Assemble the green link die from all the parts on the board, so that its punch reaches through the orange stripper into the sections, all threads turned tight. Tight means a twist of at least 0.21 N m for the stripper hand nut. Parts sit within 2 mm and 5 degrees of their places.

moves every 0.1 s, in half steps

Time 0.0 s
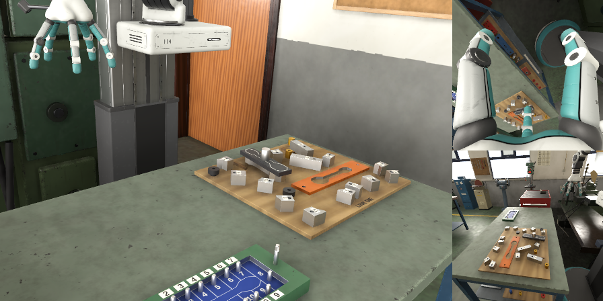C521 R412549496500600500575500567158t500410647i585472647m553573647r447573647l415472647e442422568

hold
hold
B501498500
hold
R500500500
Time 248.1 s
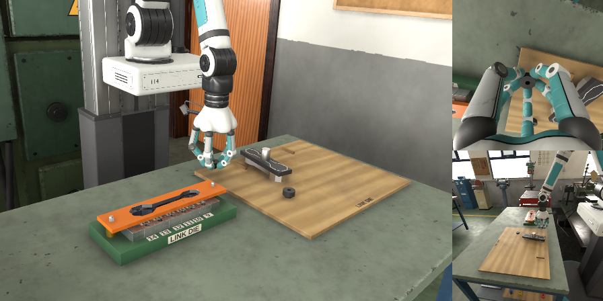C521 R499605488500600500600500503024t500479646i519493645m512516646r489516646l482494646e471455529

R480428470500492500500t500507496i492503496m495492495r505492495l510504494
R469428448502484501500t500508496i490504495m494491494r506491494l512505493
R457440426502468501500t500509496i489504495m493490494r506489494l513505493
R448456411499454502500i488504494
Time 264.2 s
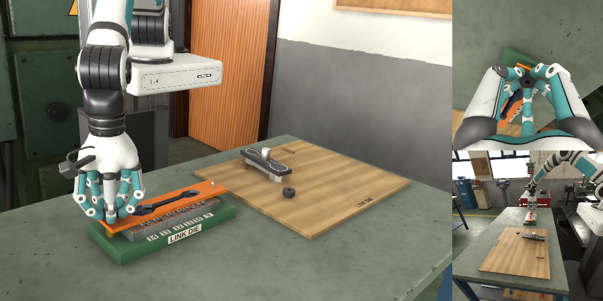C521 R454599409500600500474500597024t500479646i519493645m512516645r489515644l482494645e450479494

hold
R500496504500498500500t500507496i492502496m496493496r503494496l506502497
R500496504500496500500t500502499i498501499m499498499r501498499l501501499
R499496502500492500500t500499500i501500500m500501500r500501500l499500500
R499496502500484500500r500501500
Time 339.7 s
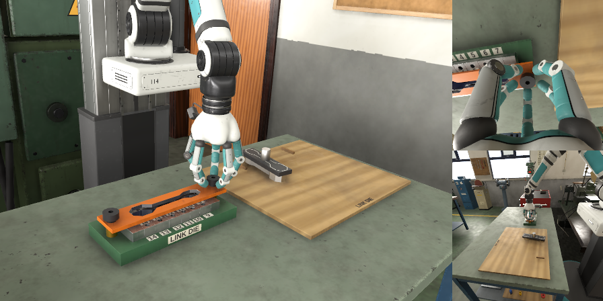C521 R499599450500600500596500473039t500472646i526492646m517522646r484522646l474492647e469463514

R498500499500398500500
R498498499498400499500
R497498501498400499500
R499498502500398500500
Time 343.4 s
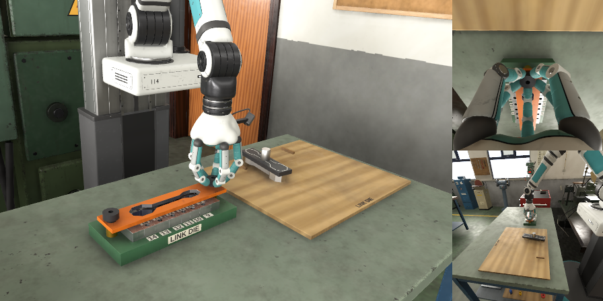C521 R499600450500600500470500405023t500480645i520494645m512516645r489516645l481495646e469463514

R497498501500602500500
R497496501500602500500
R499498502500602500500
R499498502500602500500
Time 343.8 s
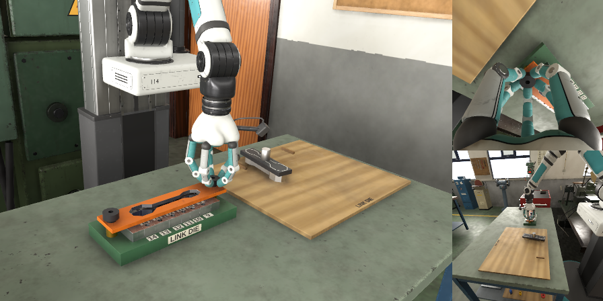C521 R499600450500600500412500453023t500480645i520494645m512516645r489516645l481494646e469464514

R497496501500602500500
R497498501500602500500
R499498502499602502500m493493495
R499496502499602502500
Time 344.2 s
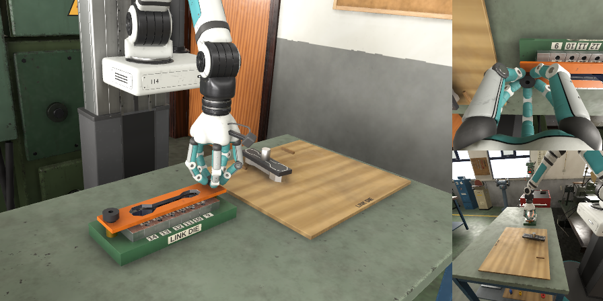C521 R499600450500600500404500529023t500480645i519494645m512516645r488516645l481494646e469464514

R497498501500602500500
R497498501500592500500
R497496501500556500500
hold
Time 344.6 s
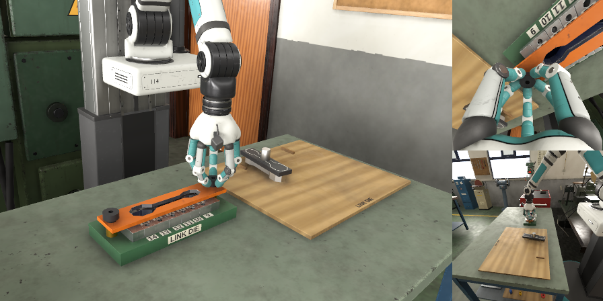C521 R499600450500600500439500580023t500480645i519494645m511516645r488515645l481494646e469464514

Rt500507497i490503495m495495497r505493496l514500494
Rt500505497i492502496m496497498r504495497l511499495
Rt500504498i494501497m497498499r503497498l508499496
Rt500501499i498500499m499499499r501499499l503500499
R497498501500498500500t500500499i500500499m500500499r500500499l500501500
R497498501500494500500t500499500i501500500r500500499l499500500
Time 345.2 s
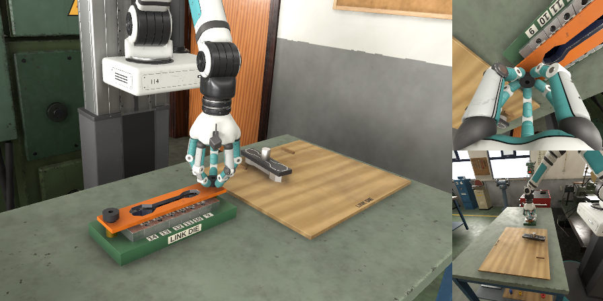C521 R499600450500600500440500580025t500479646i520493646m512517645r487516645l480494647e469463514

R499498502500482500500m501501500
R499498502500448500500t500499500i501500500r500501500
R497498501500414500500t500497500i503499500m502503500r498503500l497499499
R497498501500400500500t500496500i503498500m502503500r498504500
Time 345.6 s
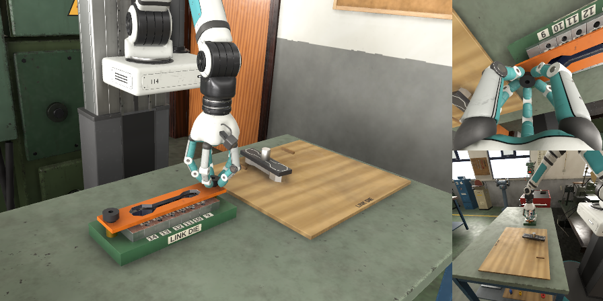C521 R499600450500600500414500551029t500477646i522493646m513518645r487518645l479494646e469463514

R499498502500400500500i502499500m501502500r498503500l497499500
R499498502500400500500i502499500m501501500l497499500
R499498502500398500500t500499500m502502501r499502501
R499498502501398498500t500499501i502500501l498499501
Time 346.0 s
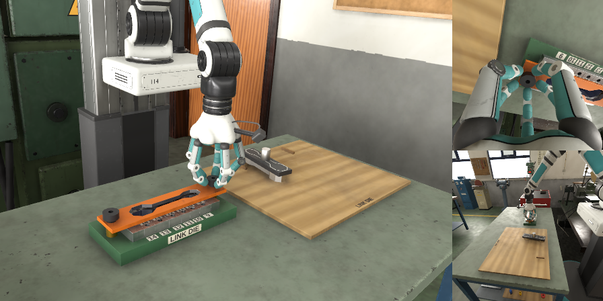C521 R499600450499600500403499477035t500474646i525492646m514520645r485521645l475492646e469463514

R497498501501398498500t500499501m502502502
R498498499500398500500m501502501r499501501
R500498500500398500500t500499500
R499498502500398500500
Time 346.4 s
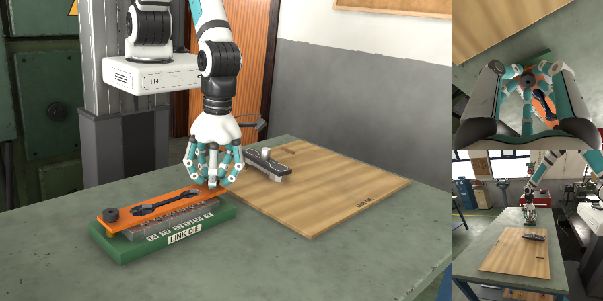C521 R499600450500600500447500415039t500473647i526492647m516522646r484522646l474492647e469463514

R497498501500398500500
R497498501500398500500
R499500502500398500500
R499500502500398500500
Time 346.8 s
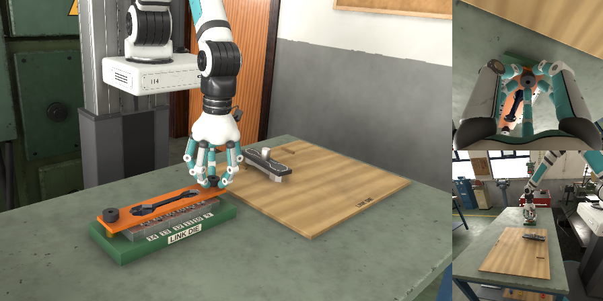C521 R499600450500600500522500402040t500472647i526492647m516523646r484522647l474492647e469463514

R497498501500400500500
R497498501501400498500
R499498502501398498500
R499498502500398500500
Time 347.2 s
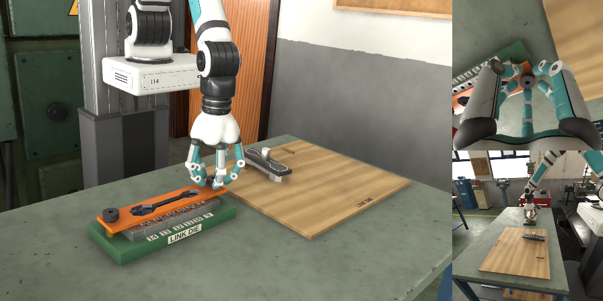C521 R499600450500600500584500446040t500472647i526492647m516523646r484522647l474492647e469463514

R500498500500398500500
R498498499500398500500
R497498501498398499500
R499498502498398499500
